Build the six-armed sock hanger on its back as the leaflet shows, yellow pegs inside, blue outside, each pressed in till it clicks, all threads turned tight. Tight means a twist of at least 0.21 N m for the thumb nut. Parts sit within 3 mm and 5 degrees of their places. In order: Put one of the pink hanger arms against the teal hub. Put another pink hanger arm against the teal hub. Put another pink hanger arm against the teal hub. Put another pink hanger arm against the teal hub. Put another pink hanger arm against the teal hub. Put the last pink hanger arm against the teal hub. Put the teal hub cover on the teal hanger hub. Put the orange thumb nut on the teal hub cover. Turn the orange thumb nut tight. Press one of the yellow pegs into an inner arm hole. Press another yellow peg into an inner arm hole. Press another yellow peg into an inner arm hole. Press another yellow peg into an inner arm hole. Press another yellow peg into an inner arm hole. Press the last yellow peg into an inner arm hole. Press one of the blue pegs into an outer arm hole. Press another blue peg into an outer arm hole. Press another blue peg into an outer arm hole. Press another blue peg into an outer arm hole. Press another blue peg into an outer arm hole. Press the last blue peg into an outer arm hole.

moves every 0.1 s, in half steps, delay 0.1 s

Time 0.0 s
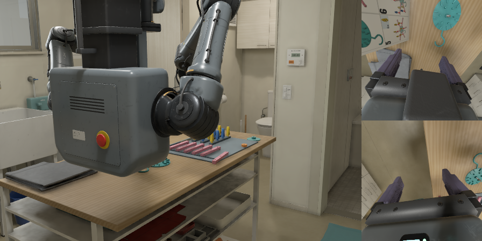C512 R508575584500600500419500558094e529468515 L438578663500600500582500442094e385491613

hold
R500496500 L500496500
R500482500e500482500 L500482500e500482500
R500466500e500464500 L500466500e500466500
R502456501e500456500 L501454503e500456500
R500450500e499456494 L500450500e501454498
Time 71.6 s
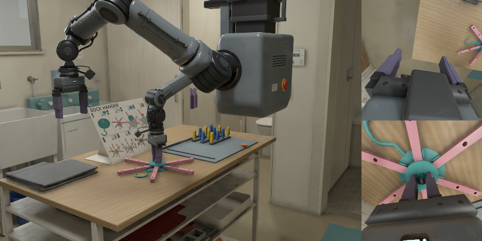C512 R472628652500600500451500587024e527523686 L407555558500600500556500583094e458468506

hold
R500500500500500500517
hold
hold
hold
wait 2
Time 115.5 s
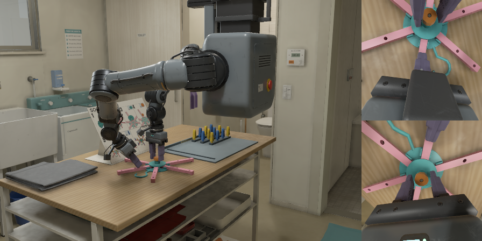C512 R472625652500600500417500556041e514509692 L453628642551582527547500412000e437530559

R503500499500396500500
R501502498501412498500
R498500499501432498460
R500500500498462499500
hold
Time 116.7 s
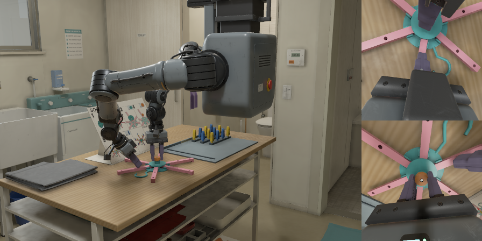C512 R472625652500600500401500484029e514507691 L453628642551582527547500412000e437530559

R503510499500584500500e518554524
R503510499500600500500
R503510499500608500500
R501510498500610500500
R501510498500608500500
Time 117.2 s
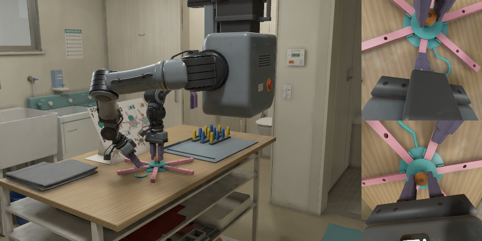C512 R472625652500600500428500569029e518517696 L453628642551582527547500412000e437530559

R501510498500608500500
R501510498500610500500
R500510500500610500500e505518503
R500510500500610500500e502510501
R500510500500610500500
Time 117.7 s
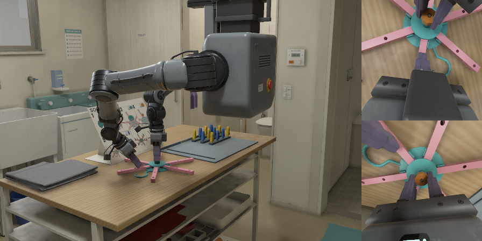C512 R472625652500600500512500599029e520522697 L453628642551582527547500412000e437530559

R500510500500610500500
R502510501500610500500
R502510501500610500500
R502510501500610500500e506516502
R502510501500610500500e501510498
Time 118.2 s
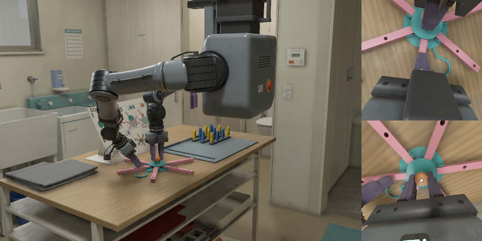C512 R472625652500600500596500529029e522529698 L453628642551582527547500412000e437530559

R502510501500610500500e498498499
R502510501500608500500e500500500
R502510501500608500500e501512498
R502510501500610500500e502502501
R502510501500610500500e503504502
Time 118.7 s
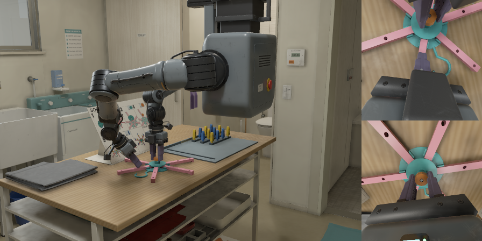C512 R472625652500600500580500441029e522529698 L453628642551582527547500412000e437530559

R503510499500610500500e500502500
R503510499500610500500e502502501
R503510499500610500500e504516501
R503510499500606500500e507526500
R503506499500590500500e508518503
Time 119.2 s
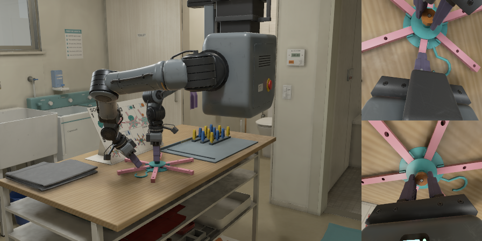C512 R472625652500600500480500402029e522530698 L453628642551582527547500412000e437530559

R503502499500570500512
R503500499500540500500
R503500499500514500500
hold
R500500500500496500500
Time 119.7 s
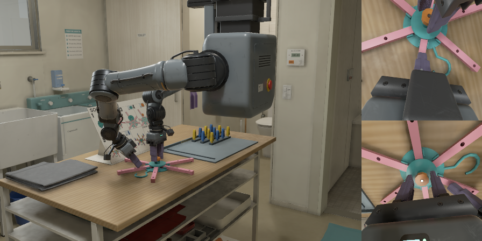C512 R472625652500600500449500414041e523532698 L453628642551582527547500412000e437530559

R498500499500472500500e493474500
R498500499500444500500
R500500500500420500500e492476497
R504502498498402499500
R501500498500394500500e492472497
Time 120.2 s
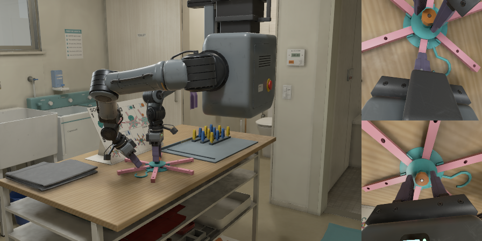C512 R472625652500600500506500400041e521526698 L453628642551582527547500412000e437530559

R501502498500392500500
R500500500500392500500
R500500500500392500500
R501500498500392500500
R500500500500392500500
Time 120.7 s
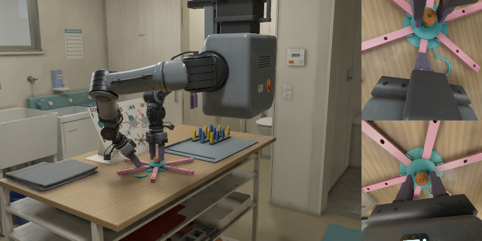C512 R472625652500600500589500455041e519520696 L453628642551582527547500412000e437530559

R502500501500392500500
R500500500500392500500e489472491
R501502498500392500500
R500500500500392500500
R503500499500392500500
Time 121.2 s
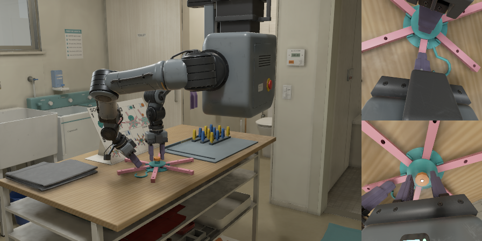C512 R472625652500600500589500545041e517515695 L453628642551582527547500412000e437530559

R500500500500394500500
R501500498500392500500e500498500
R500500500500392500500
R502502501500392500500e500502500
R500500500500392500500
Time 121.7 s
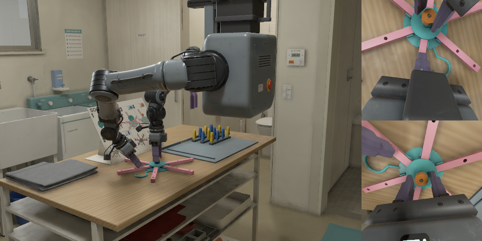C512 R472625652500600500506500600041e515511693 L453628642551582527547500412000e437530559

R503502499500392500500e504504505
R499500497500392500500
R503500499500394500500e502504501
R498498499500392500500
R502502501500392500500e502506501
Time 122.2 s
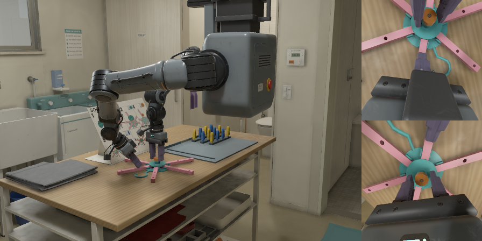C512 R472625652500600500412500547041e515511693 L453628642551582527547500412000e437530559

R498500499500396500500
R503502499499410497500
R500500500500430500460
R500500500500462500500
hold
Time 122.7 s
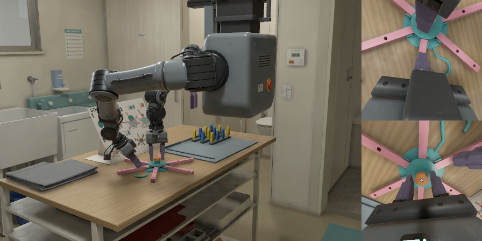C512 R472625652500600500403500477041e514509692 L453628642551582527547500412000e437530559

hold
hold
hold
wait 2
R503506499500528500500
R503510499500558500500
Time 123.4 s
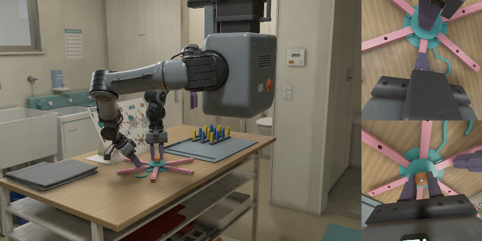C512 R472625652500600500402500478029e514509692 L453628642551582527547500412000e437530559

R503510499500580500500
R503510499500598500500
R503510499500606500500
R503510499500608500500
R503510499500608500500
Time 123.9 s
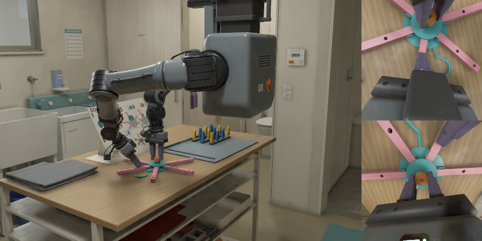C512 R472625652500600500414500551029e517515695 L453628642551582527547500412000e437530559

R503510499500606500500
R503510499500606500500e507530504
R503510499500608500500e508526505
R503510499500608500500e508526505
R503510499500608500500
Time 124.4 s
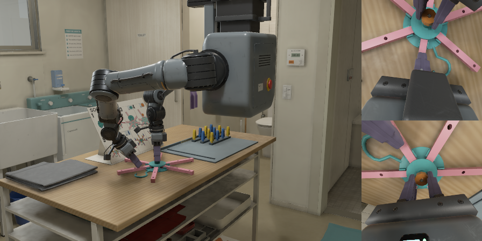C512 R472625652500600499499501600029e520522697 L453628642551582527547500412000e437530559

R502510501500608500500
R502510501500608500500
R502510501501608498500
R502510501501608498500e501512498
R502510501500608500500e497496498
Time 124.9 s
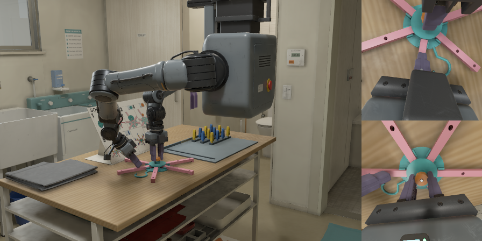C512 R472625652500600500584500554029e522529698 L453628642551582527547500412000e437530559

R502510501500608500500e499510497
R503510499500608500500e500504500
R503510499500606500500e500500500
R503510499500592500500
R503510499500572500500e501512498
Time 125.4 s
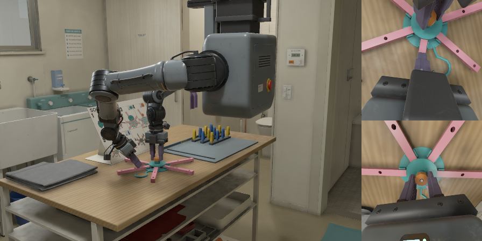C512 R472625652500600500591500458029e522528698 L453628642551582527547500412000e437530559

R504510501501542498500e498500499
hold
hold
hold
R502506501
R502502501500504500515
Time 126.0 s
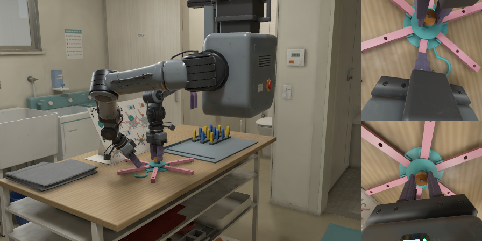C512 R472625652500600500573500431029e522529698 L453628642551582527547500412000e437530559

R502500501
hold
hold
hold
hold
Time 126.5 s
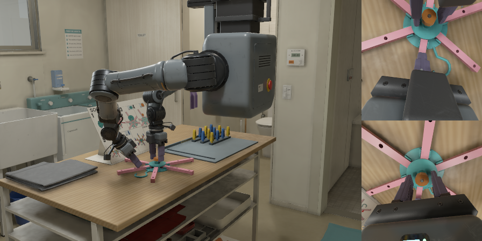C512 R472625652500600500572500430044e522529698 L453628642551582527547500412000e437530559

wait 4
R502502497
hold
hold
hold
R500484500e496480499 L502494497
R500466500e494458501 L498478496
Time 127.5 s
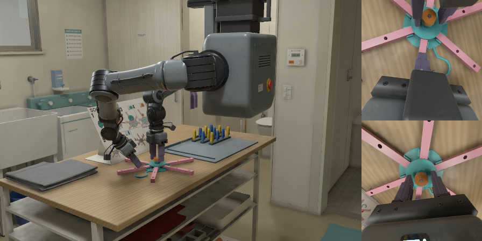C512 R473625652500600500571500430044e522527698 L453628642551582527547500412000e436529559

R499440502e493436503 L484462492
R499424502 L466458483
R500434500e502432501 L449454465498500503500
R500456500e495438492 L438448448496500507540
R498480499e499466497 L439448432491500513540
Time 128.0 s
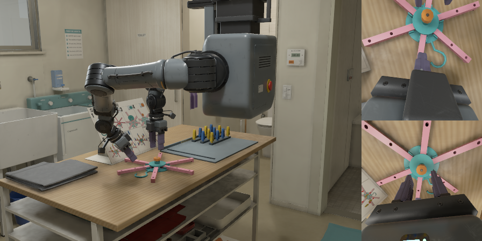C512 R473610652500600500571500430044e522513699 L446619637550583527547500412000e434522554

L451452421488500518540
L457452415486500522540
L458452413485502523540
L460452412485502526535
L461452410485500526500e507430445
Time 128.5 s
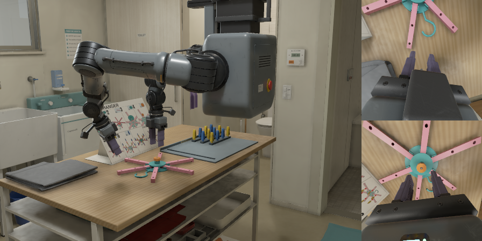C512 R472607652500600500571500430044e521509698 L431603614531594517547500412046e430502535

R500500500 L461452410484500525500e510436447
L460452412484500525500e509462446
L460454414485500523500e509472446
L465456422486500522500e513464454
L472466444489500517500
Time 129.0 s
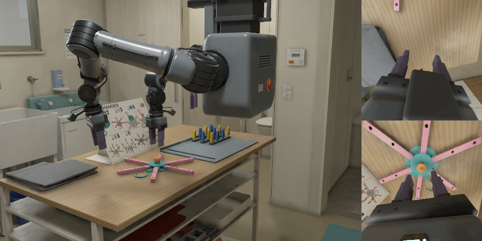C512 R472607652500600500571500430044e521509698 L419590590508600504547500412059e433489520

L482482465493500510500
L492492483497500505500
hold
hold
hold
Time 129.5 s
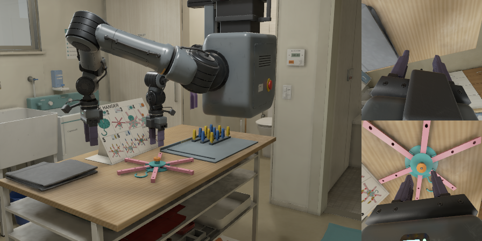C512 R472607652500600500571500430044e521509698 L416586583500600500547500412059e434487517

hold
B500499501
B497496511
B494489528
B491483543
B490480550
B490482546
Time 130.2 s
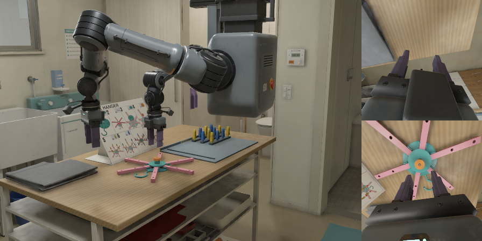C512 R470607647500600500578500437044e513509698 L421586573501600500556500417059e448487508

B493487533
B497495514
hold
hold
hold
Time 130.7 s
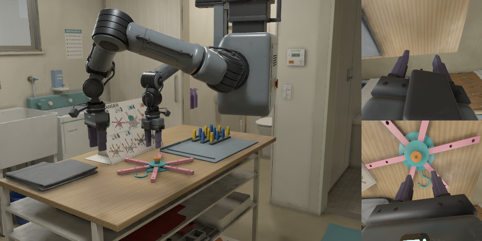C512 R469607643500600500583500444044e509509697 L425586565500600500562500422059e455487504

hold
hold
R508500513500500500490
R519500526
R533500548
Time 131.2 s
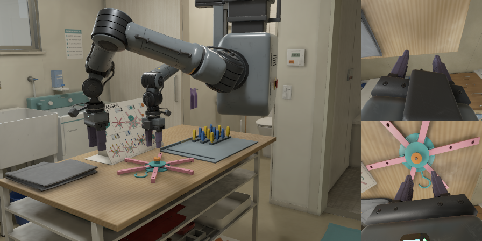C512 R470607645500600500583500444044e510509698 L425586565500600500562500422059e455487504

R546498565500502500500
R555498576
R559500581e579494558
R560500584e587496557
R558498583500502500500e592500550
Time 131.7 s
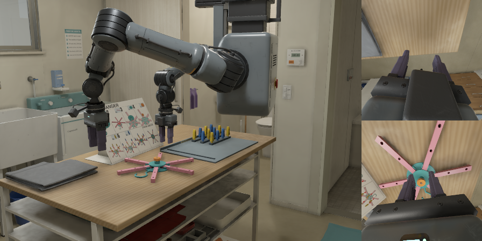C512 R485607664499600500582500443034e527508712 L425586565501600500562500422059e455487504

R558500583e597500546
R560500584e601504539
R560498584501502498500e601510532
R559500581
R558498583
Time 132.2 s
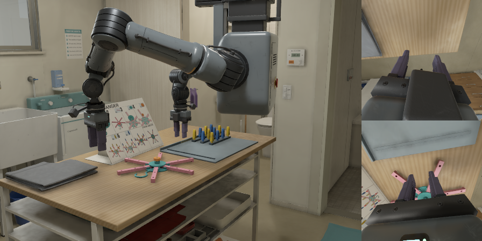C512 R502606687500600500581500442034e555509724 L426586565501600500562500422059e455487504

R560498584500502500500
R560500584
R558500583
R558498583
R558498583501502498500
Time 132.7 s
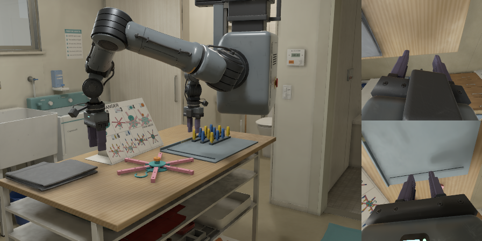C512 R518606710500600500581500441034e584515725 L425586565500600500562500422059e455486504

R559500581e570526484
R559500581
R560500584500502500500
R556502582e543500485
R554514575503502499500e530490491
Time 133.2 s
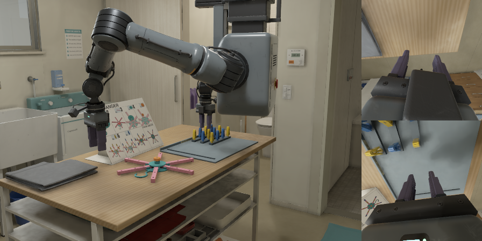C512 R537606735500600499580500440034e605521719 L425586565500600500562500422059e455487504

R546526565
R529530540
R509528515
R501518503
hold
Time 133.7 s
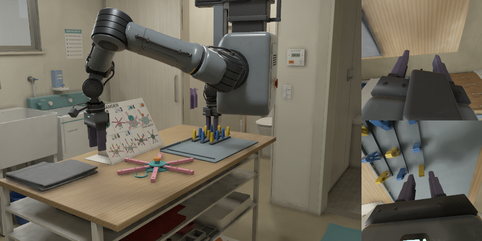C512 R544613745500600500579500439034e607520719 L425586565500600500562500422059e455487504

hold
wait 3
R498500499
R497500501
hold
hold
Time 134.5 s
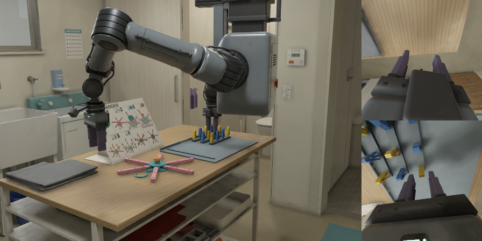C512 R544613745500600500579500439034e607520719 L425586565500600500562500422059e455487504

hold
R501516498
R501532498
R501540498
R500538500500500500466
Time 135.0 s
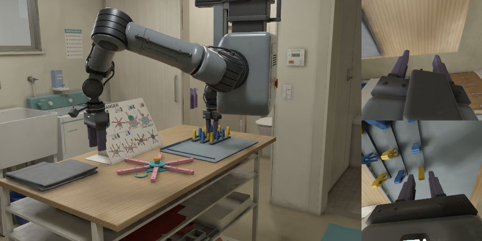C512 R544617745500600500579500439034e606520719 L425586565500600500562500422059e455487504

R500532500
R503524499
R501514498
hold
hold
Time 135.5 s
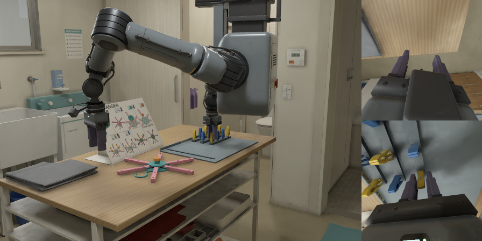C512 R544624745500600500579500439014e604520720 L425586565500600500562500422059e455487504

hold
hold
hold
R500484500
R496468495
R476458475498504499500
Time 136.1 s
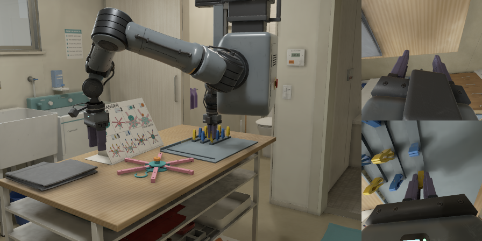C512 R544621744500600500579500439014e605520720 L425586565501600500562500422059e455487504

R453458451498506499500
R438472431500508500500
R430490421500510500500
R427498417500510500500
R427498417500508500500
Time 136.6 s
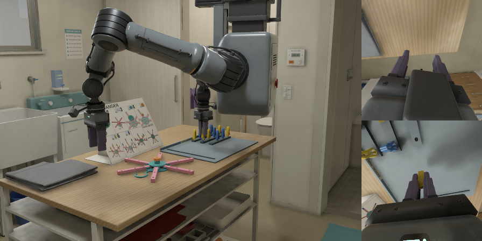C512 R526614726500600500574500433014e594519723 L425586565500600500562500422059e455487504

R429498418499508502500
R426498419497510501500
R426496419498510499500e406494508
R427496417500510500500
R427498417500510500500
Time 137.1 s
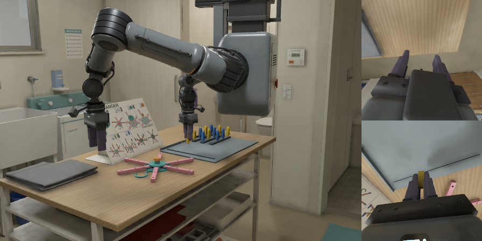C512 R506613703500600500568500426014e570518726 L425586565500600500562500422059e455487504

R429500418500508500500
R426496419499508502500
R429496418499510502500e399498472
R429498418500510500500e393488464
R426498419500508500500e395484456
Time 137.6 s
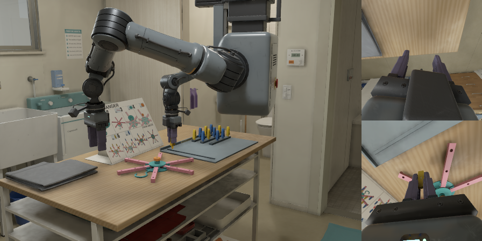C512 R485613680500600500561500421014e540518720 L425586565500600500562500422059e455487504

R426498419500508500500e401488447
R428496420500510500500
R427496417499510502500
R429498418499510502500e417488429 Le500502500
R429498418500508500500e420482424
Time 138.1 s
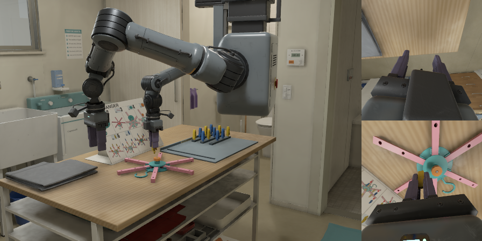C512 R467613660500600500554500416014e519517708 L425586565500600500562500422059e455487504

R425498420500508500500e428496420
R433512423500508500500e437512421
R442522431500508500500
R462528456501506503500
R485530483
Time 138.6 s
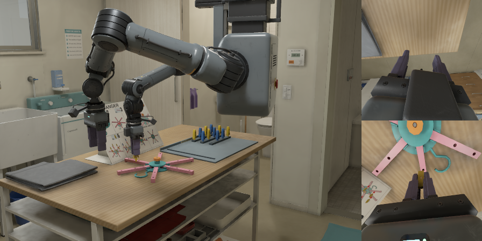C512 R448616639500600500547500412014e499519683 L425586565500600500562500422059e455487504

R498520499
hold
hold
hold
R503508502
R505516503
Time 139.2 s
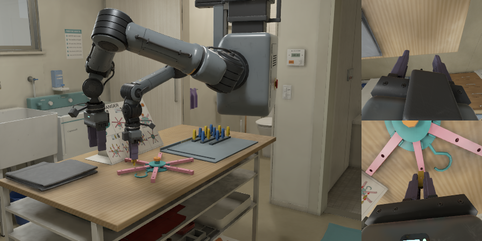C512 R447619639500600500547500412014e498520683 L425586565500600500562500422059e455487504

R505516503
R502514501
R502514501
R503516499
R503518499
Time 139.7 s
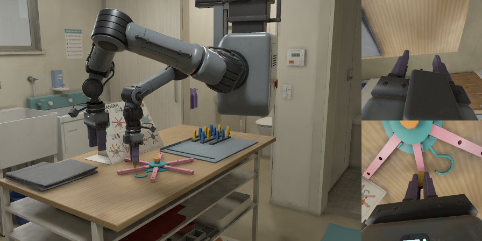C512 R448623640500600500547500412014e499523683 L425586565500600500562500422059e455487504

R503520499
R503518499
hold
hold
R501506498
R500502500498500499516
